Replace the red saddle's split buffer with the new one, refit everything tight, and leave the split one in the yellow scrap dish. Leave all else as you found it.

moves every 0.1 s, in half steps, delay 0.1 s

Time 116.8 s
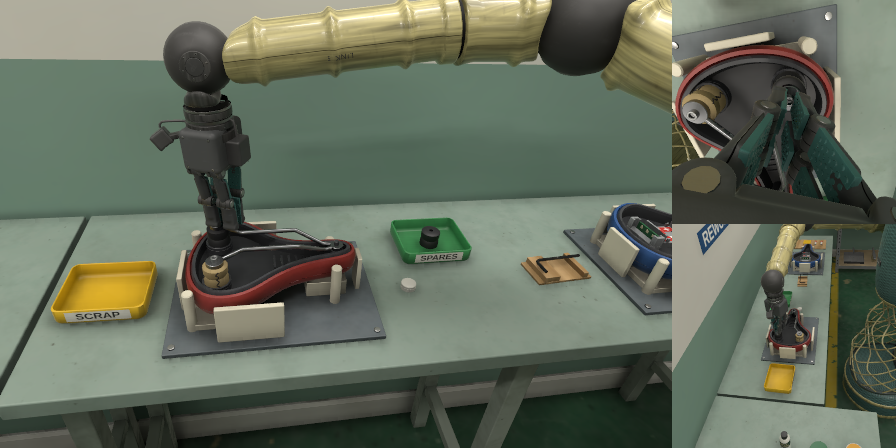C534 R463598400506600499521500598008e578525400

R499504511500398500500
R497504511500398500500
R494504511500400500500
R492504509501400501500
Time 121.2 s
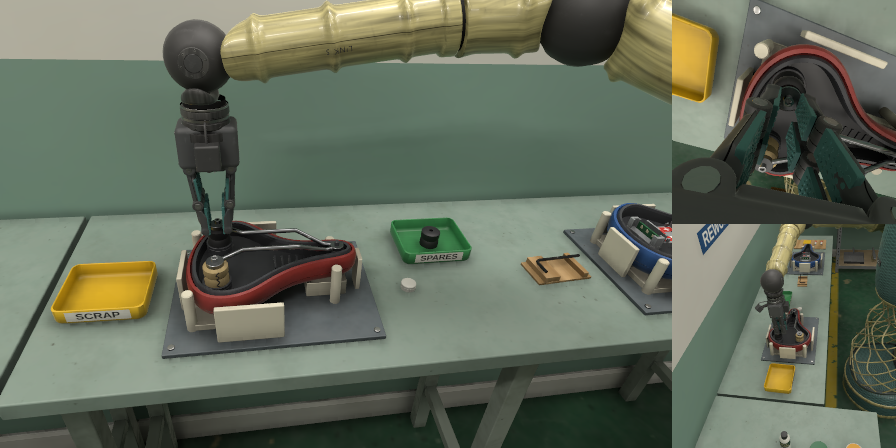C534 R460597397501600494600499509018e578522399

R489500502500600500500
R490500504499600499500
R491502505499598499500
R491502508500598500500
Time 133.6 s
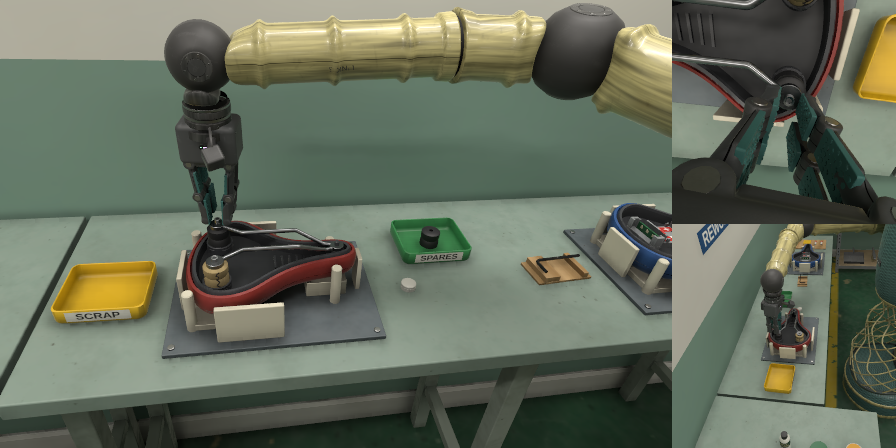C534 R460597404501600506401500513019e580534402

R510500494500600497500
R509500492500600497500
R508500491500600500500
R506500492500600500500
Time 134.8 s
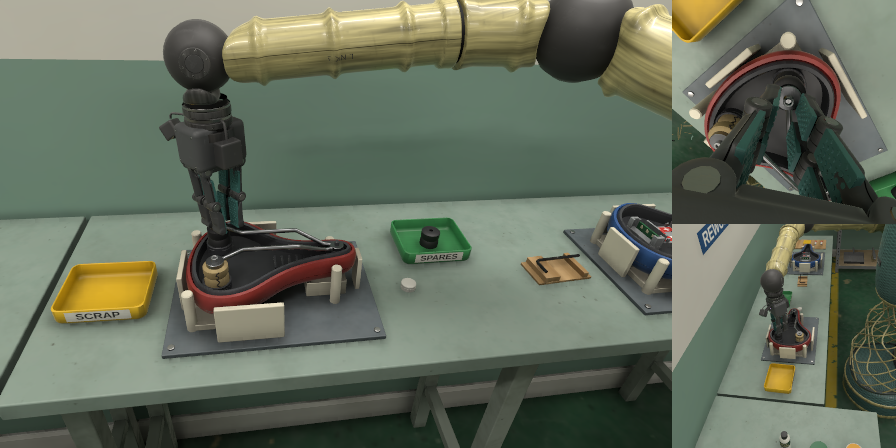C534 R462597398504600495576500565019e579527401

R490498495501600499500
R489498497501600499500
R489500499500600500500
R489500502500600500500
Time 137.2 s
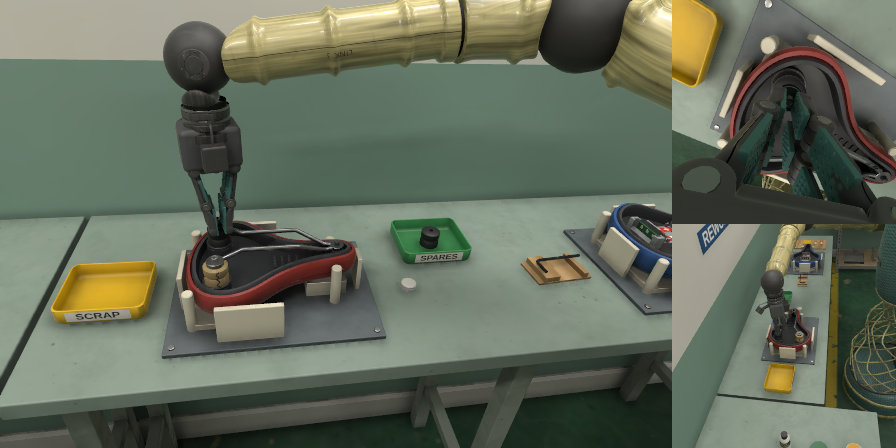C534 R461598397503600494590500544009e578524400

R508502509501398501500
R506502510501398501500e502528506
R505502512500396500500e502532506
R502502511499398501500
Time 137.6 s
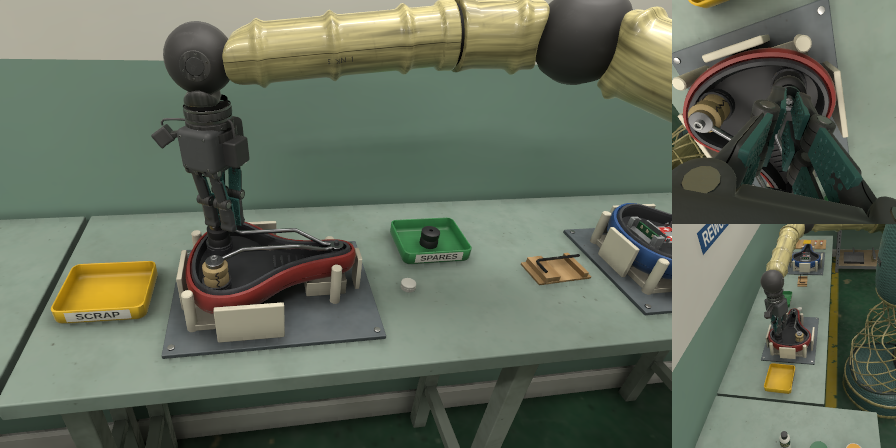C534 R463598399506600498534500594009e579528401

R499502511499398501500
R497502511501398501500
R495502510501400501500
R492502509500400500500
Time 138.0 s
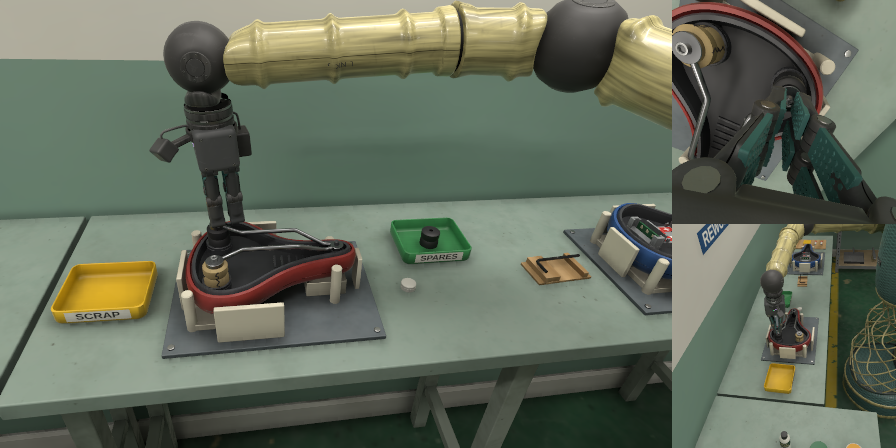C534 R463598402506600503458500591009e579531402

R491502508500398500500
R490500506501398501500
R490500504500398503500
R489500502499398501500
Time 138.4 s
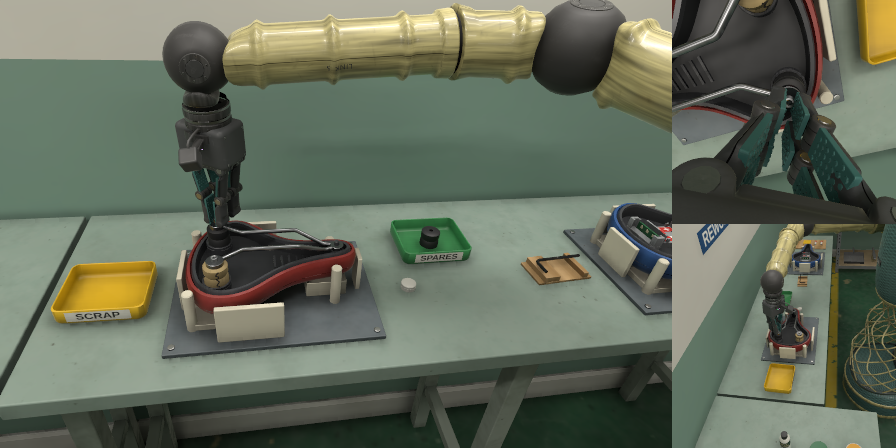C534 R461598404503600506407500536009e579532402

R489498499500400500500
R489498497501400501500
R490498495500400503500
R490498495500402503500
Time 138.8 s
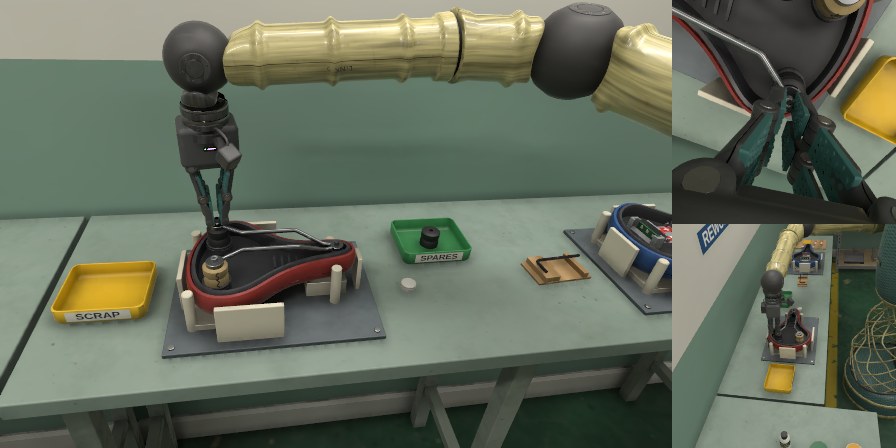C534 R458598403498600506408500461009e579533402

R491498492501402501500
R494498490500404500500
R496498493500430500500
R500500497500468500500
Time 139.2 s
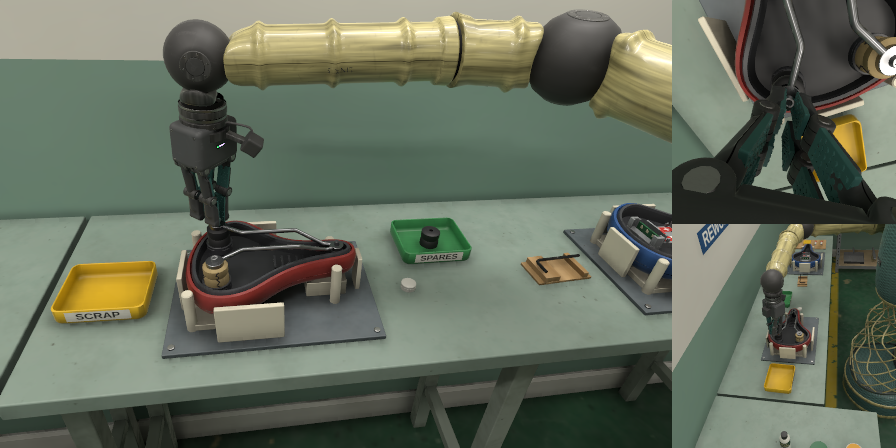C534 R456598402495600502457500410009e579535402

hold
R500500500
R500500500500500500515
hold
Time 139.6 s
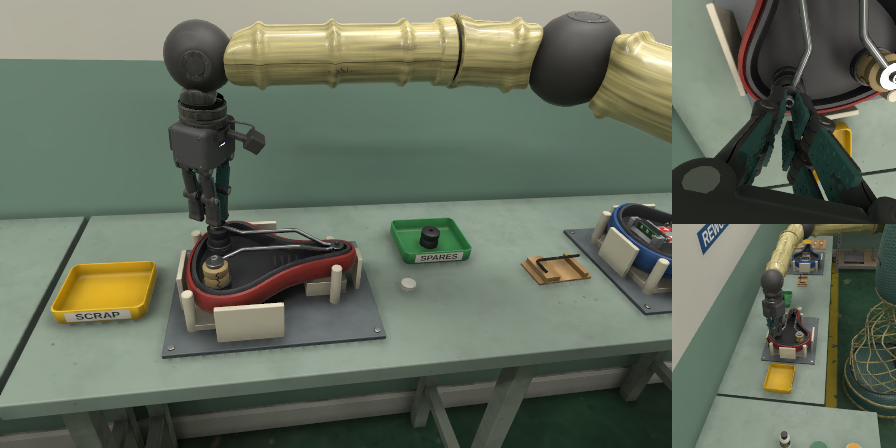C534 R456598402495600502464500407009e579536402

hold
hold
hold
hold
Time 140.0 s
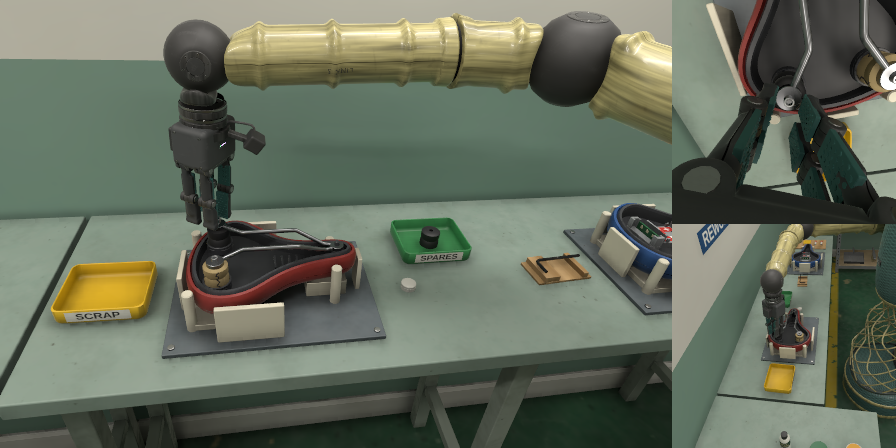C534 R456598402495600502464500407024e579536402

hold
hold
R499498499
R497498497
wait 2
R503498500500502500510
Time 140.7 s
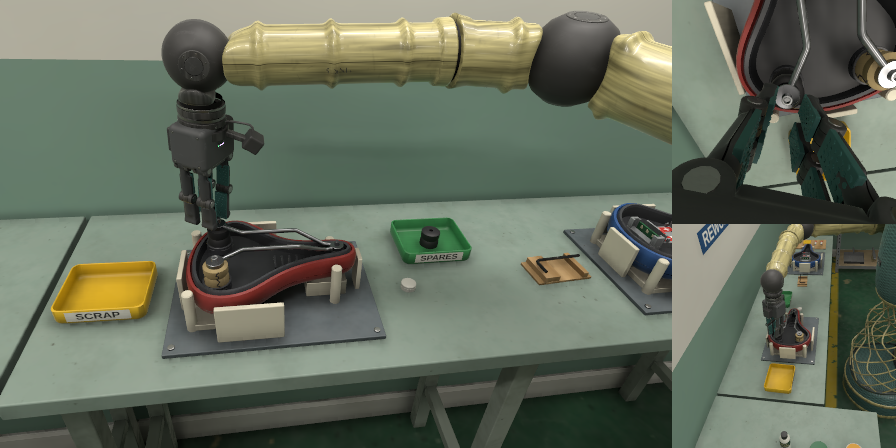C534 R456598401495600502464500407024e579536402

R501492499500504500500
R500484500500508500500
R501480499500530500500e503492500
R504480496500554500500e500490500
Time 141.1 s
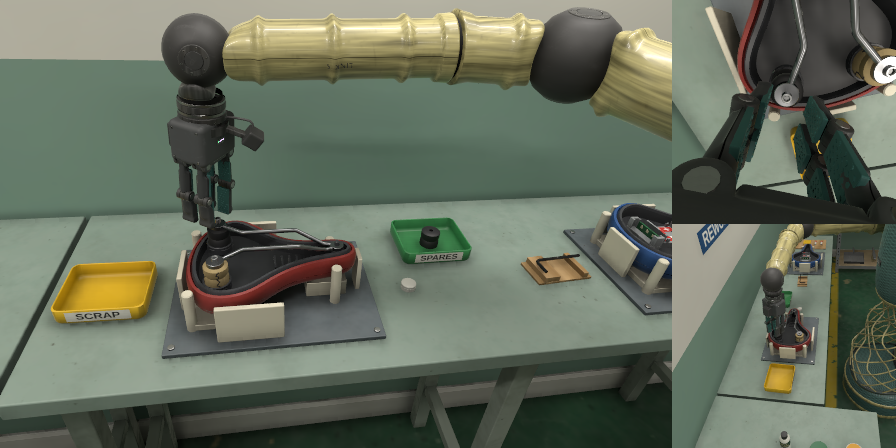C534 R456595401495600502458500409034e579535402

R507486493500576500500
R510492494501590499500
R510498491500594497500
R512500489499596499500
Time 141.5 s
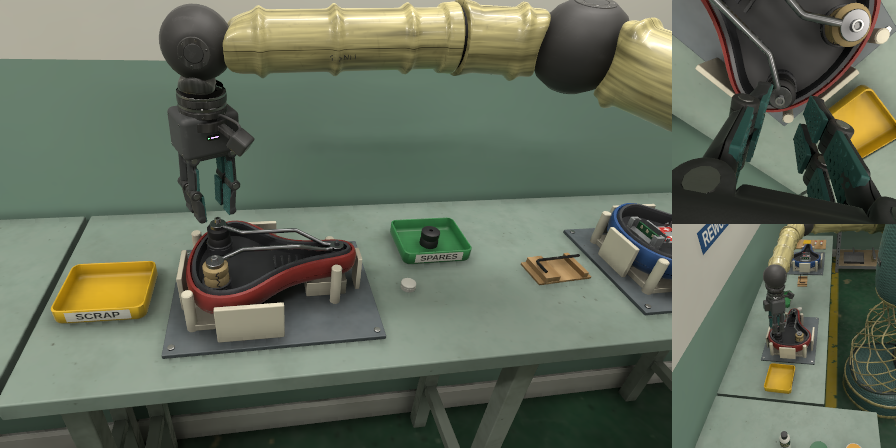C534 R458593400497600506414500449034e580531402

R513500488499596499500
R514498485499594499500
R514498482500594500500e500492500
R512498481500594500500e504496502
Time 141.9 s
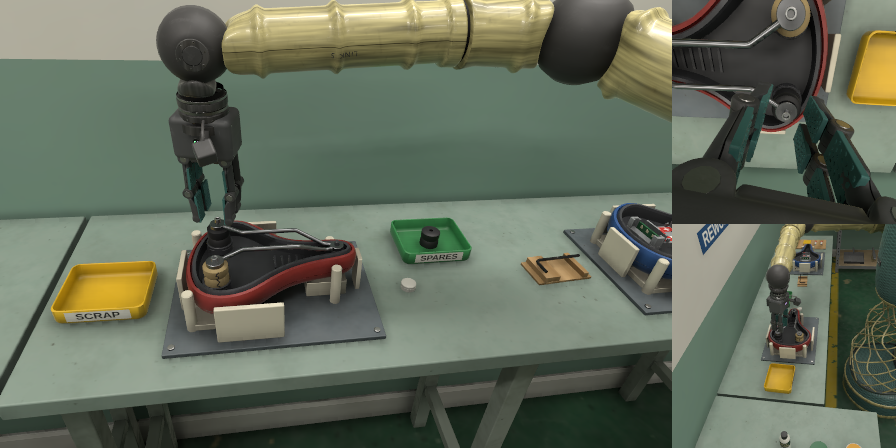C534 R461593397501600506402500520034e579528402

R512498481499594499500
R511498477499596499500
R510498475500598497500
R507498475500598497500
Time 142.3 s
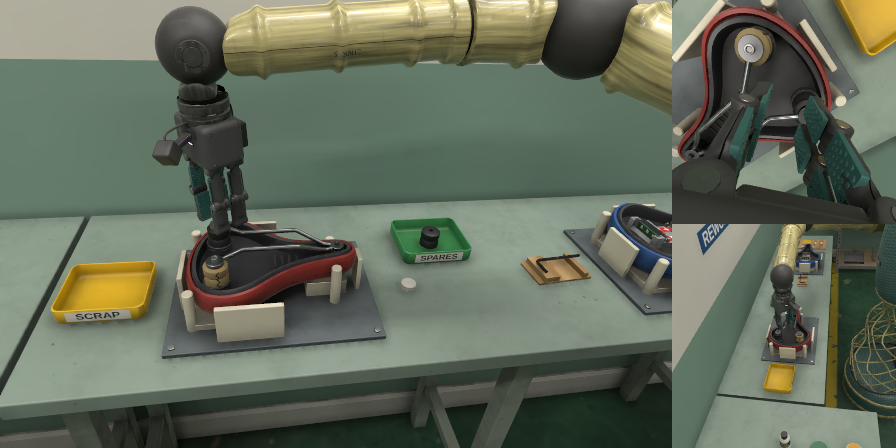C534 R463592392505600504440500580034e580527402

R506498473499598499500
R506498473500598500500
R503498473500598500500e503492500
R499498472499600499500e497492497
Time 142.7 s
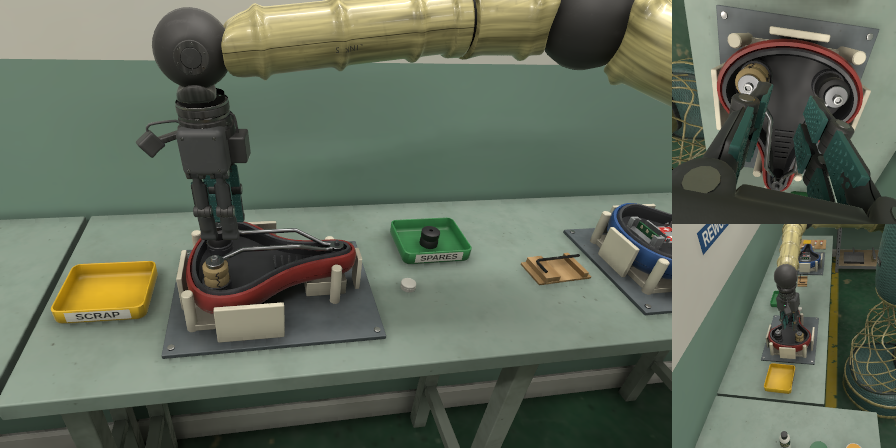C534 R465592386506600499521500598034e580523401

R496498474499600499500e497492497
R494498476499598499500e500486497
R496498477499598499500e499482496
R494498478500598497500e498482494
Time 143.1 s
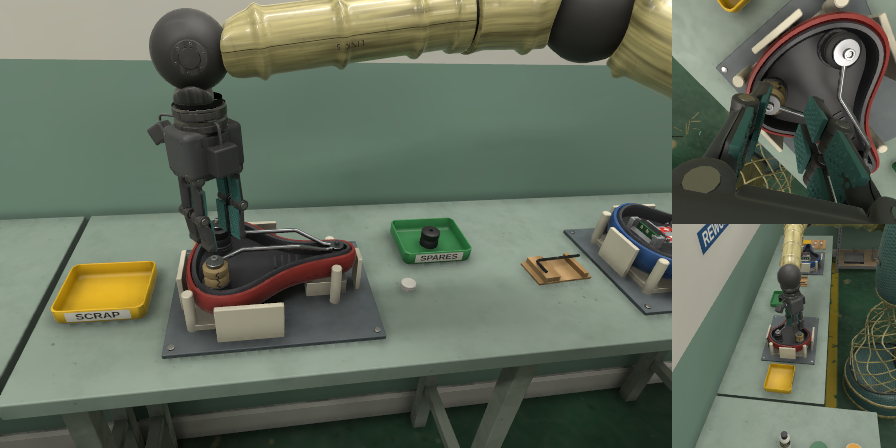C534 R464592381504600495577500564034e580521400

R491498481501598499500e500478494
R491498484500598500500
R491498484500600500500
R492498485499600499500
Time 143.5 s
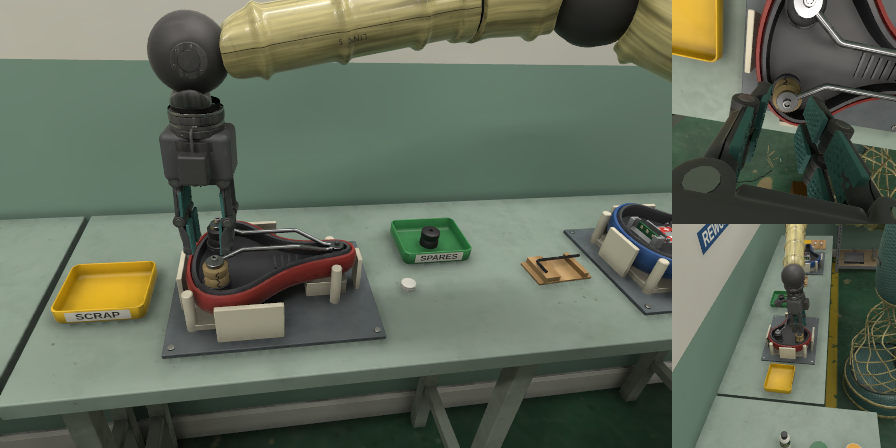C534 R462592377500600494600500494034e579516399

R492498488499600499500
R492498491500582500500
R496498496500556500500
R499498496500530500500
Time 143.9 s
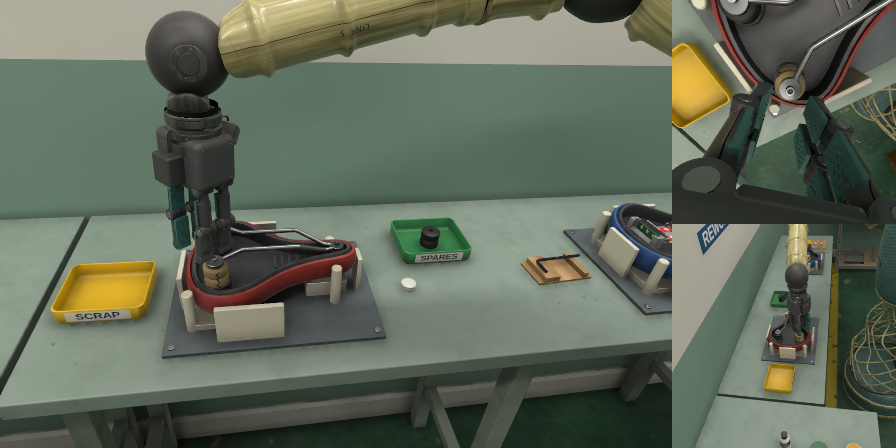C534 R460591375496600495574500433034e578509396

R499500499500512500500
hold
hold
R503508500500498500484
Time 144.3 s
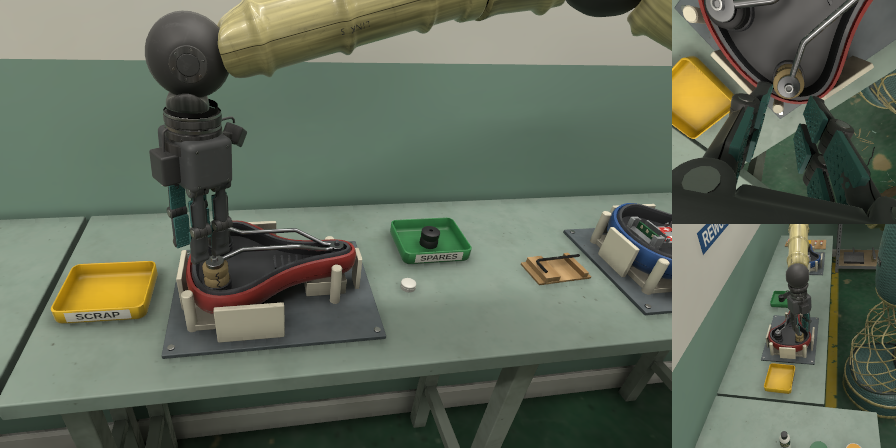C534 R460591375495600496568500426034e578507396

R503518500
R501528501
R501532501
R500524500
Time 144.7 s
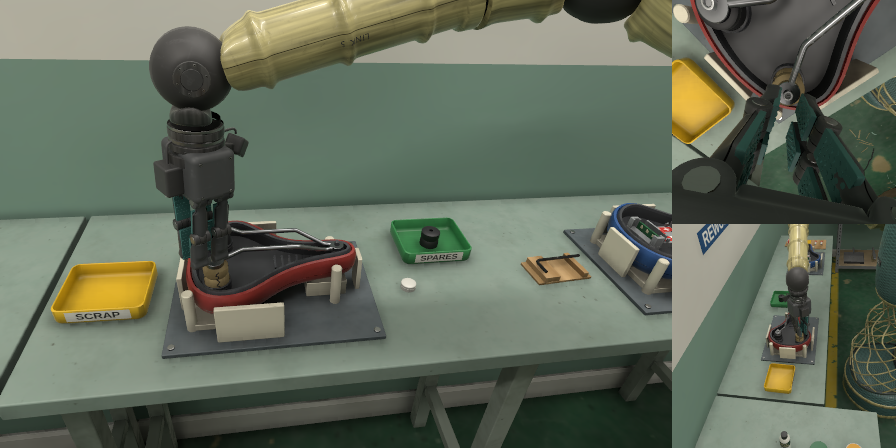C534 R460596375496600496568500427018e578509396

R500512500
R500506500
hold
hold
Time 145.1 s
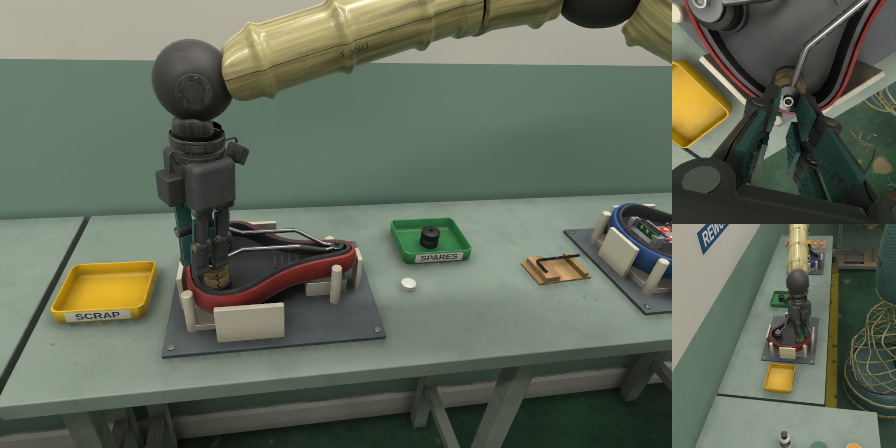C534 R460598375495600496568500427018e577510396

R501504499499482499482
R504504496500458500500
R506504495499432501500
R510504494499410501500
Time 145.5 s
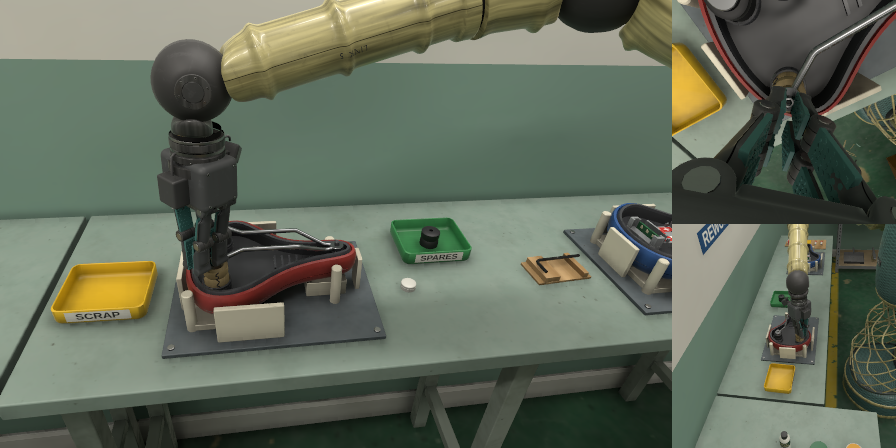C534 R461598374497600496583500444009e578512397

R513502496500402500500
R513502499500400500500
R511502501499398501500
R511502503499398501500
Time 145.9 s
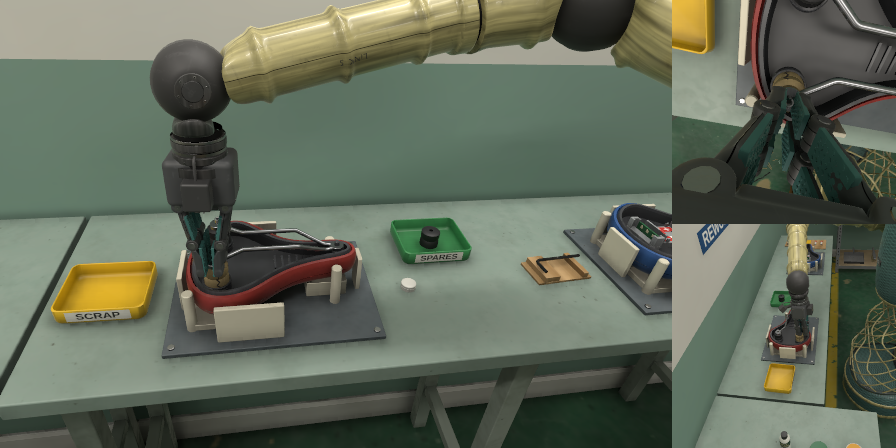C534 R463598374501600495599500514008e578517399

R511502503499398501500
R509502508499398501500
R508502509500400500500
R506502510500400500500
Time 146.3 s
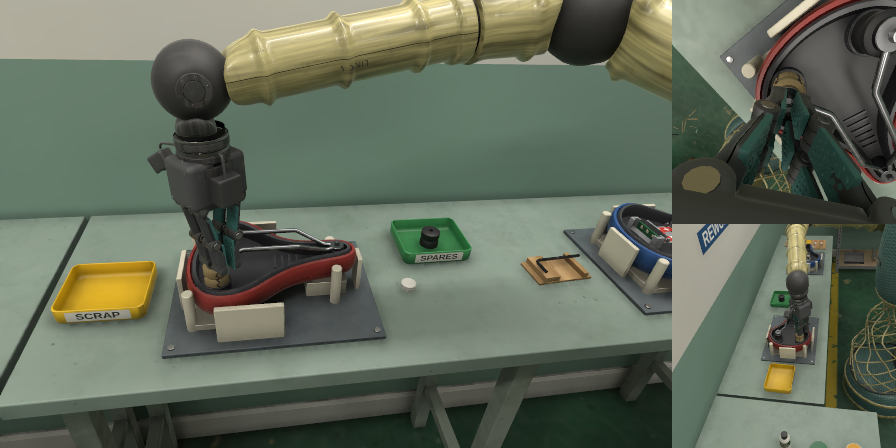C534 R465598375505600496561500579008e579522400

R505502512500398500500
R502502511499398501500e502524506
R499502511499398501500
R498502513500398500500
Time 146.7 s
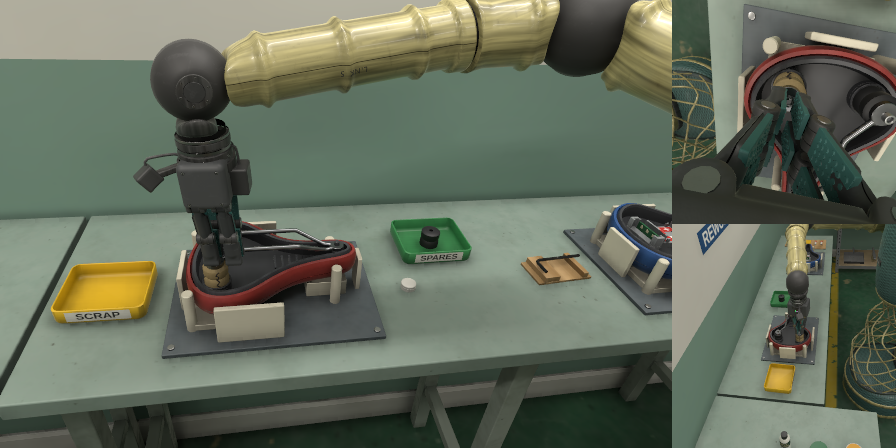C534 R466598378506600500489500599008e579526401

R495502510501400501500
R492502509501400501500
R491502508500398500500
R490502506500398500500
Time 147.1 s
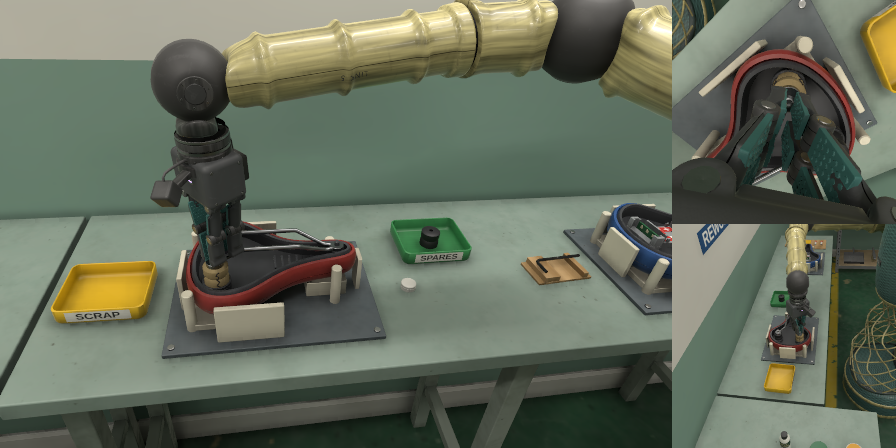C534 R465598380504600505423500564008e579528401

R488502505500400503500
R489502502500400503500
R489502499501398501500
R487502498501398501500
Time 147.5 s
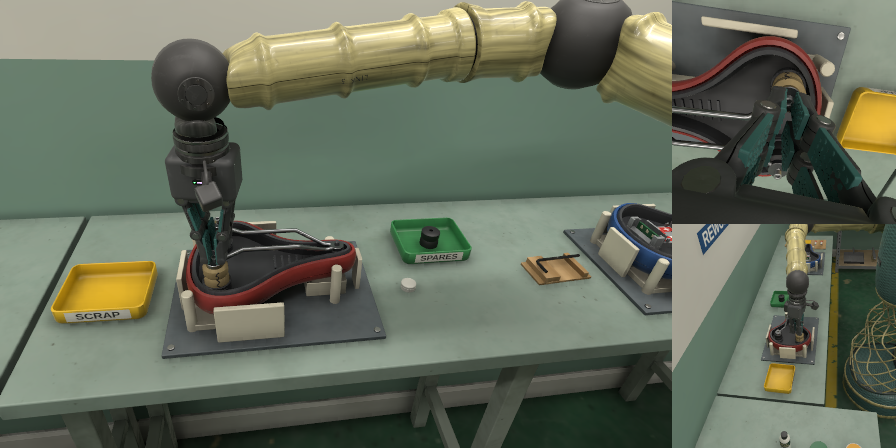C534 R463598381500600506400500493008e580530402

R489502497500400500500
R490502495500400500500
R492502491500398503500
R494502490500398503500e504522504
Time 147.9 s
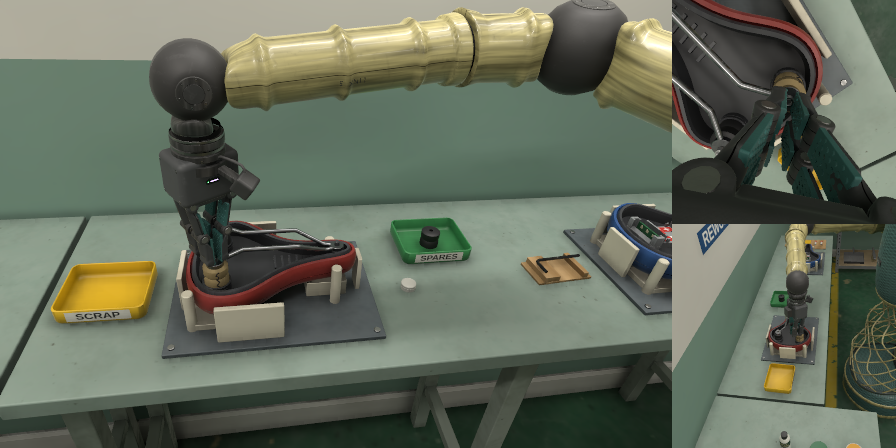C534 R460598379497600504433501425008e579532402

R495502488500400503500e500522503
R498502491501430501500e501512501
R499502496500470500500
hold
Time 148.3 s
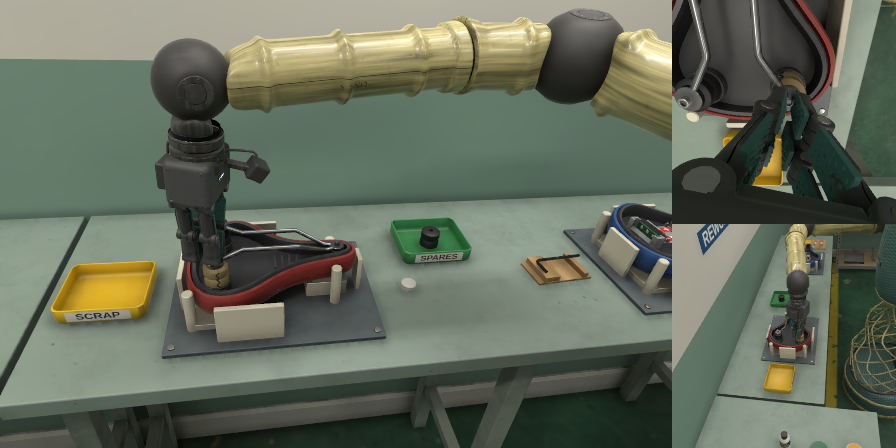C534 R459598377495600501487501401008e580535403

hold
R500502503500516500510
R501500504500536500500
R502498509500564500500
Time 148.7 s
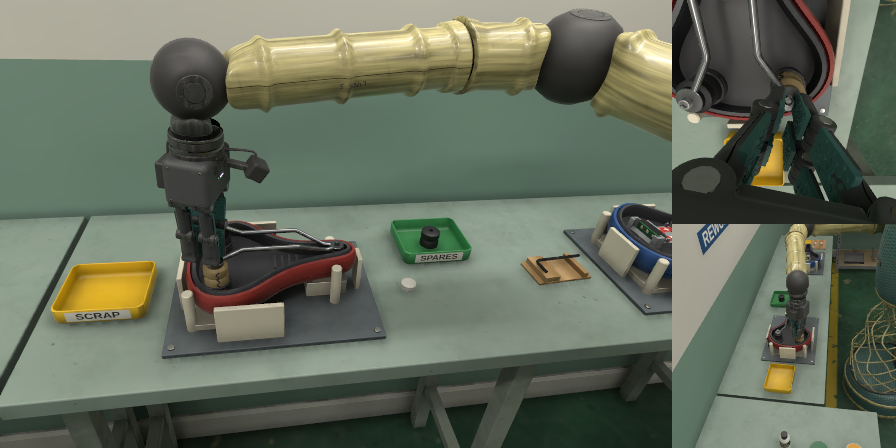C534 R459598378495600501480500402017e580535402

R504496510500588500500
R508496509500598500500
R509498508500600500500e500490500
R510498505501600499500e499492499
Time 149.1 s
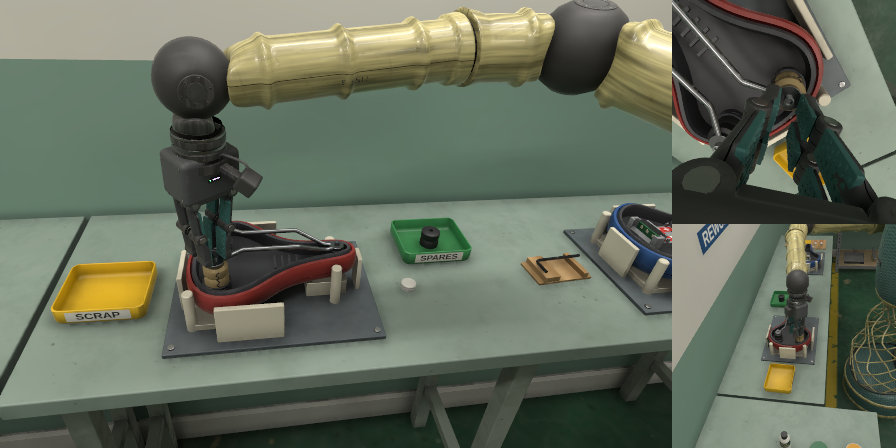C534 R461598380496600505424500435018e580532402

R511500503500600497500
R511500501499600499500
R511498501500600500500
R511500498500600500500
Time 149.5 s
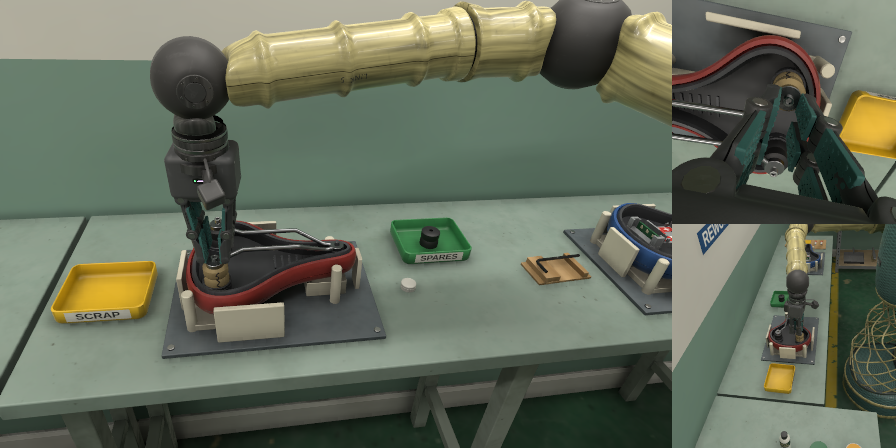C534 R463597381501600506401500516018e580529402

R512500495499600499500
R510500494500600497500
R508498491500600497500e497494497
R506498489500600500500
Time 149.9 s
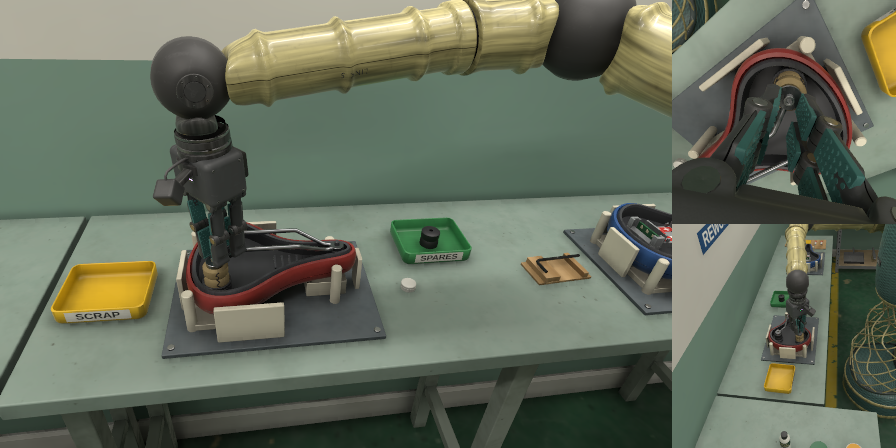C534 R465597379505600504433500574018e580527401

R505500490500600500500
R502500490500600497500
R499500487499600499500
R498500489500600500500
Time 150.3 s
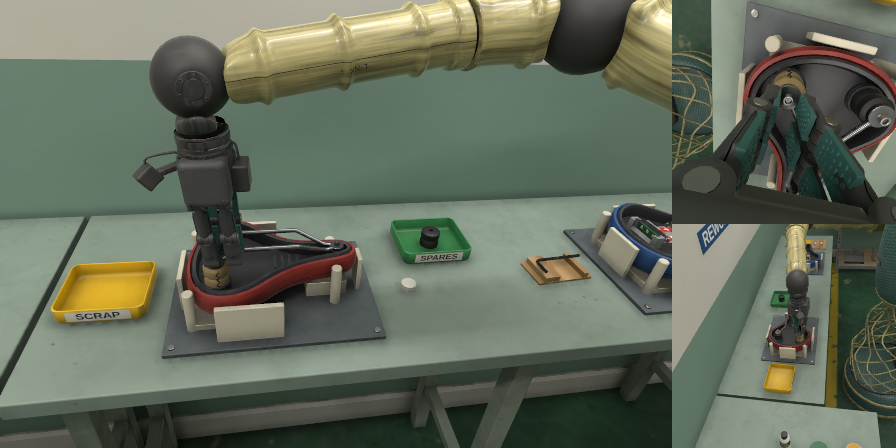C534 R466597377507600500504500600018e579525401

R499498490501600499500
R495498488500600497500e500490497
R491500490500600500500e499494499
R491502492500600500500
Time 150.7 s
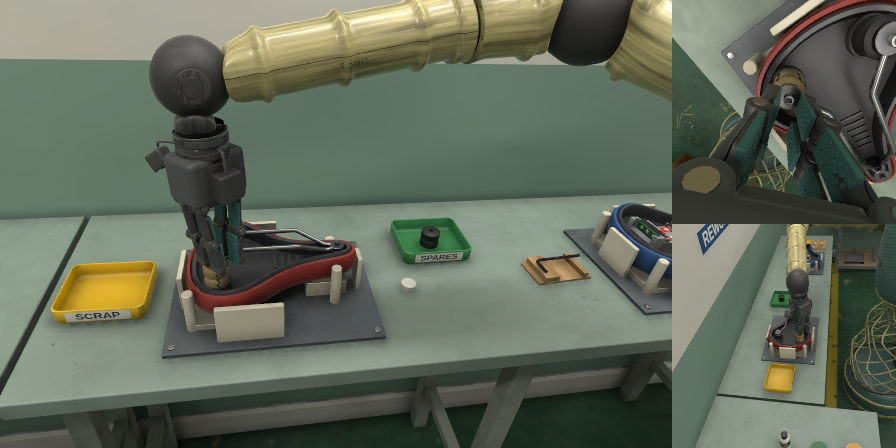C534 R465597374504600496578500562018e579522400

R490500495500600500500
R489498497499600499500
R489498499499600499500
R489502502501600499500
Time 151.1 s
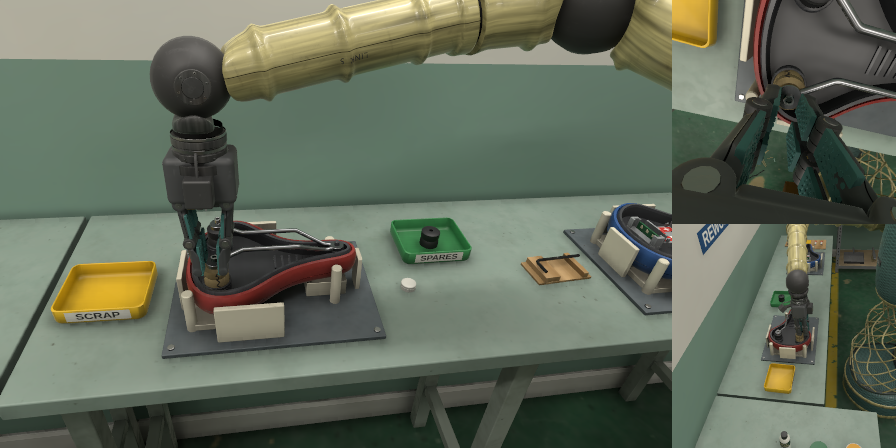C534 R463597374500600494600500500018e579518399

R490502504501600499500
R490502504500598500500
R491502505500596500500
R494502505500570500500e496484493
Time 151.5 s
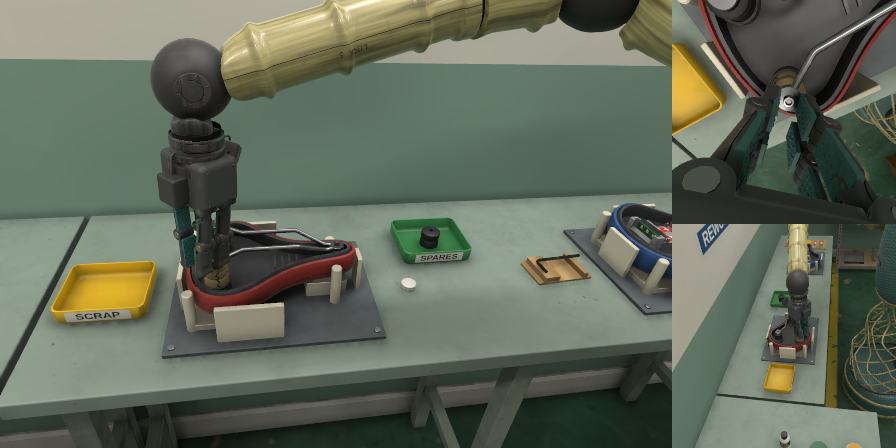C534 R460598375496600496566500425018e577510396

R497500503500532500500
hold
R501502501
hold
hold
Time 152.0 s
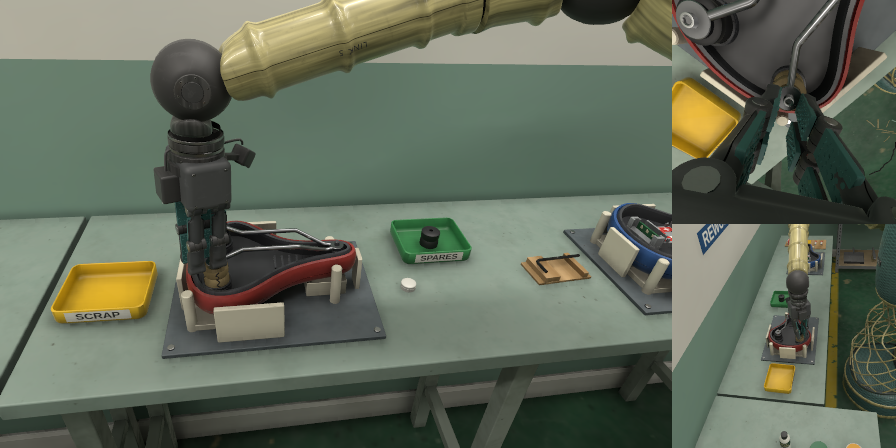C534 R460598375495600497554500416018e577509396

R501500499500482500482
R504500496500462500500
R506500495500436500500
R509500495500412500500
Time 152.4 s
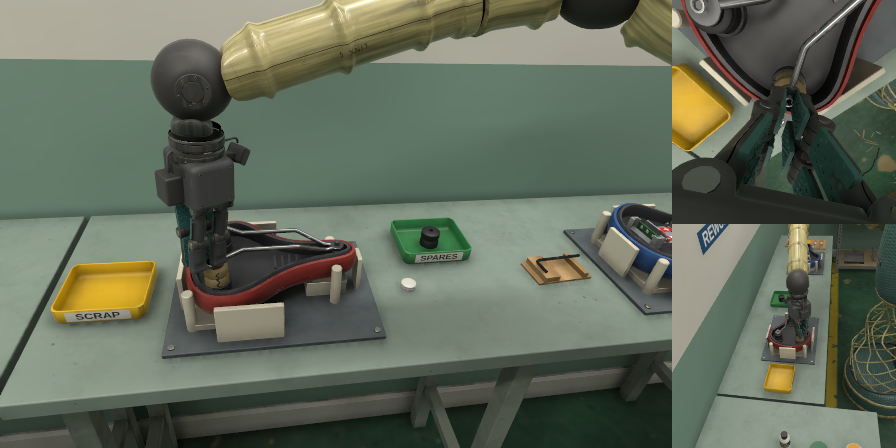C534 R460598375496600496570500429008e577511396

R512500495499402501500
R511502498499400501500
R513502499499400501500
R511502501500400500500
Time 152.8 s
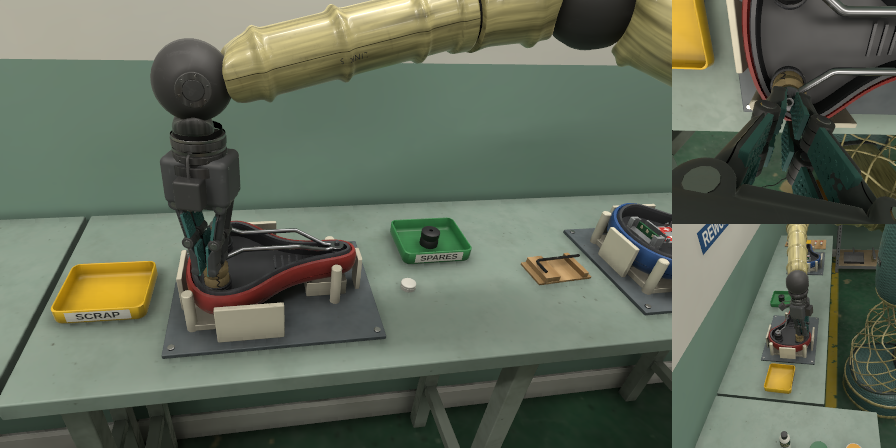C534 R463598374500600494600500496008e578517399

R511502503501400501500
R511502506499400501500
R509502508499400501500
R508502509500400500500
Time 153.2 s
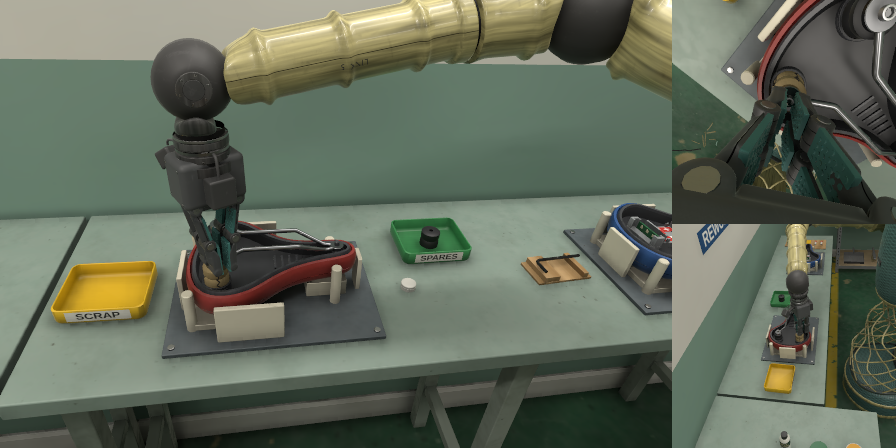C534 R465598375504600495575500566008e579522400

R506502510500400500500
R505502512500400500500
R502502511501400501500
R499502511501400501500
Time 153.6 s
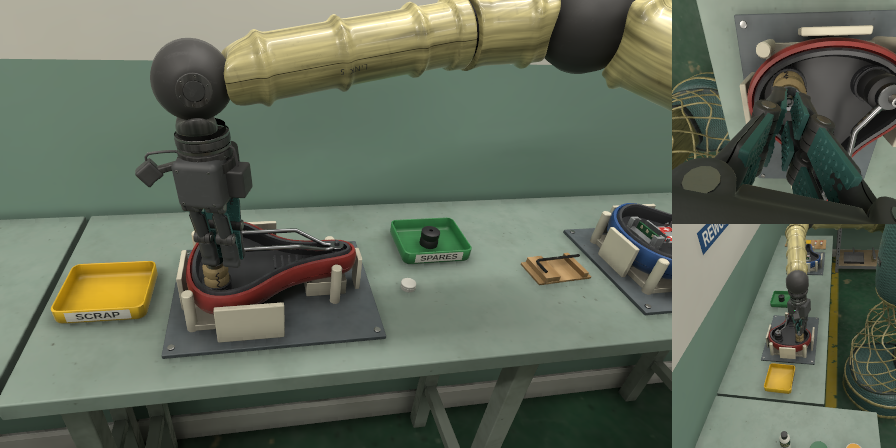C534 R466598377506600500508500600008e579525401

R497502511500400500500
R495502510500400500500
R492502509500400500500
R491502508500400500500
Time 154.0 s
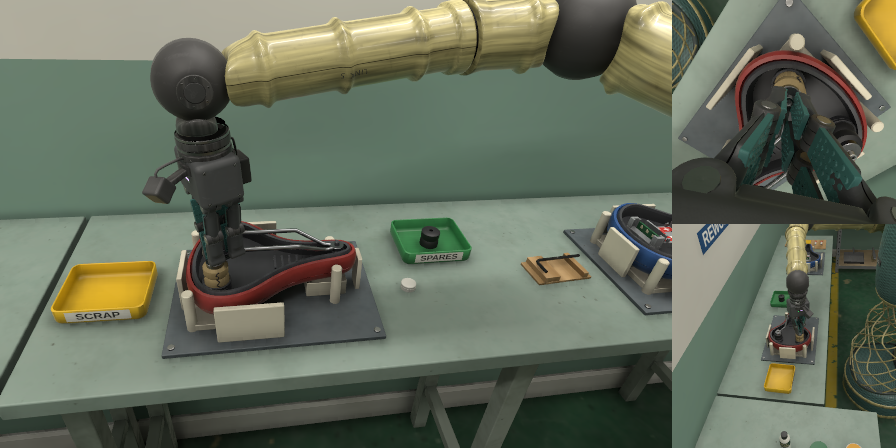C534 R465598379505600504436500577008e579527401

R490502506500400503500
R490502504500400503500
R489502502501400501500
R489502499501400501500e500518503
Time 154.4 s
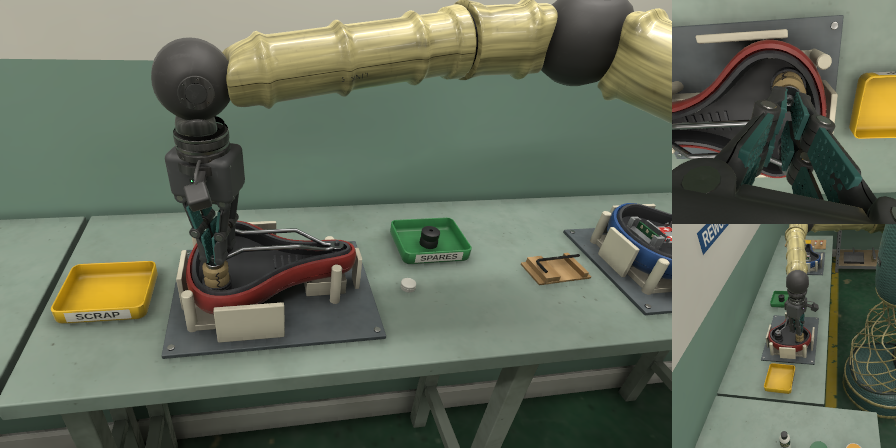C534 R463598381501600506401500511008e580529402

R489504497501400501500
R489504497500400500500
R491504492500400500500
R492504491500400503500
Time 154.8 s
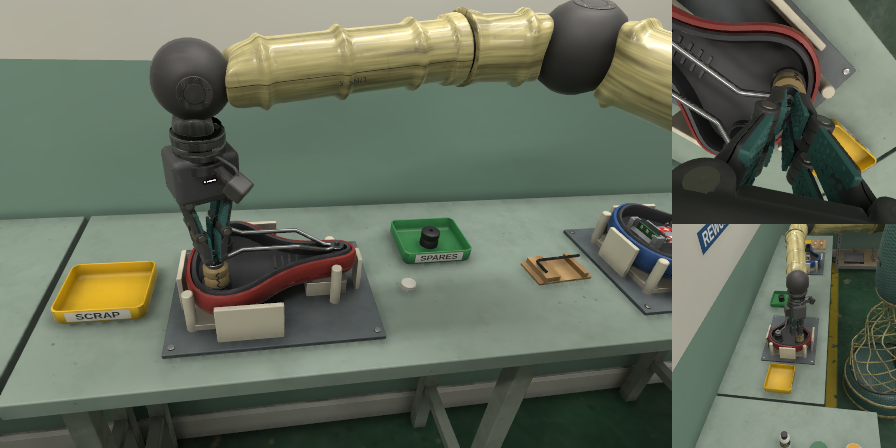C534 R461598380497600505421501439008e579532402

R494504490500400503500
R496504490500404503500
R498504491500430500500
R500504497500468500500
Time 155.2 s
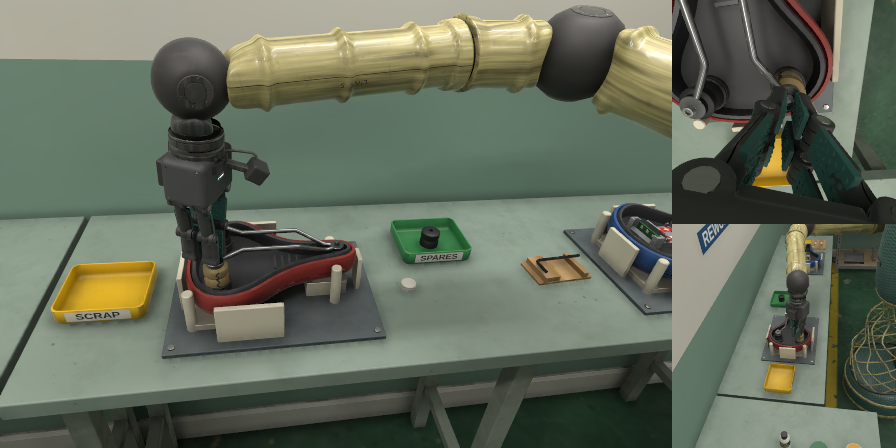C534 R459598378494600501481500402008e580534402

R500504500
hold
R500504500500502500510
R501504501500512500500
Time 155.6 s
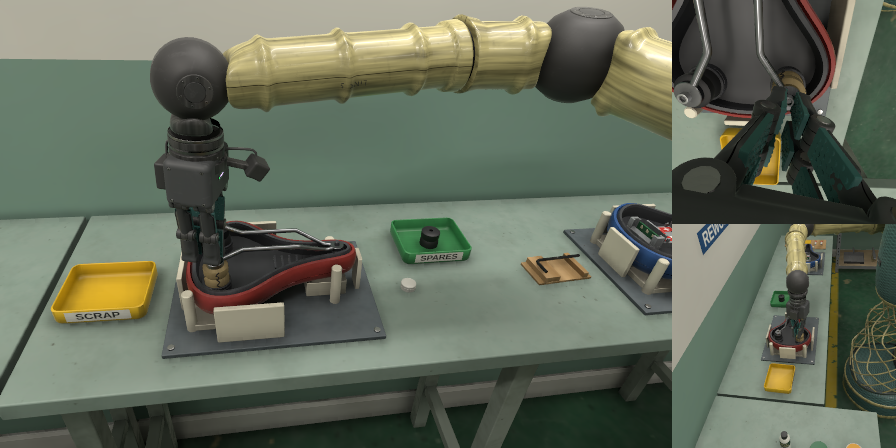C534 R459598377495600501489500401008e580535402

R501502504500528500500
R500500506500552500500e500502500
R502496506500580500500
R507496507500596500500
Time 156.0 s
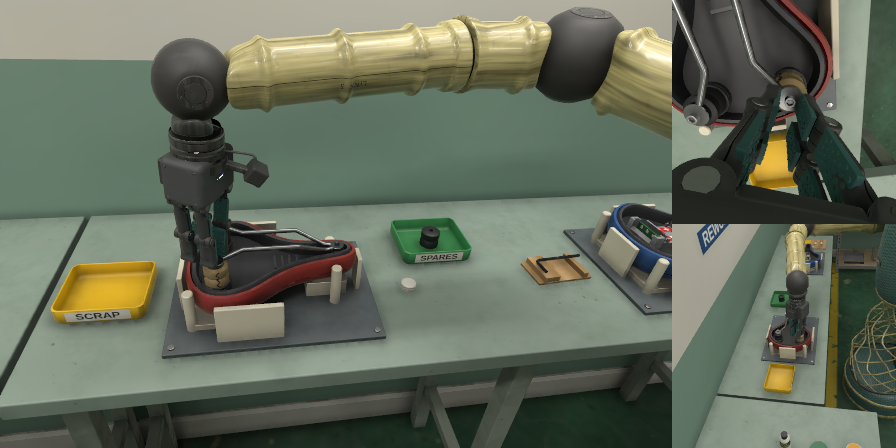C534 R460598379495600502460500408018e580535402

R508496509500600500500
R509498508499600499500
R510500505500600497500
R511500503501600499500
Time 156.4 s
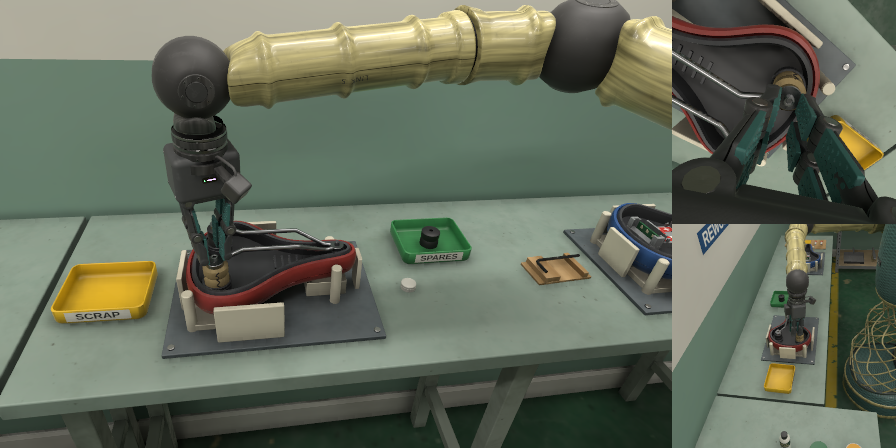C534 R462598380498600505408500462018e580531402

R511498501500600500500e500496500
R513500499499600499500
R512502495499600499500
R510500494501600499500
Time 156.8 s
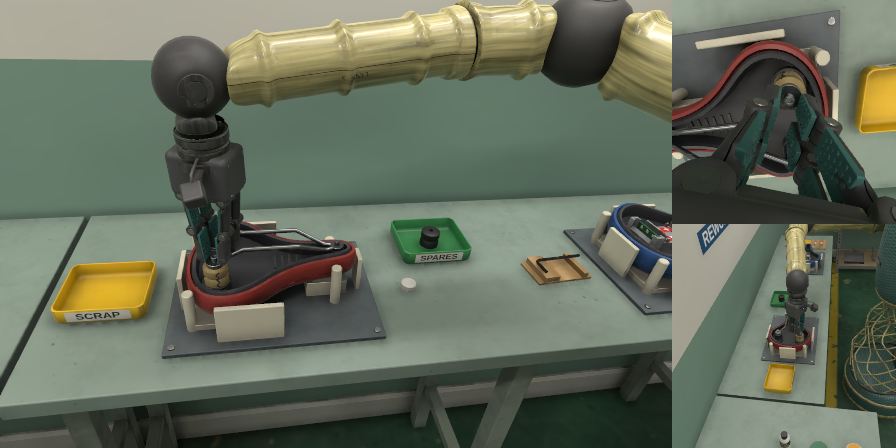C534 R464598381502600505407500537018e580529402

R509498492501600499500
R508498491499600499500
R505500490499600499500
R503500489500600500500
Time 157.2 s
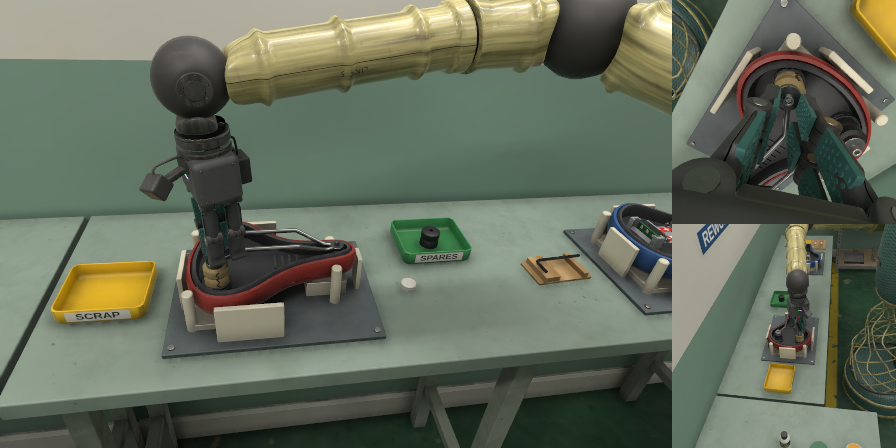C534 R466597379506600502459500591018e579526401

R502498487501600499500
R499498487499600499500e499496499
R496500487499600499500e499498499
R495500491500600500500
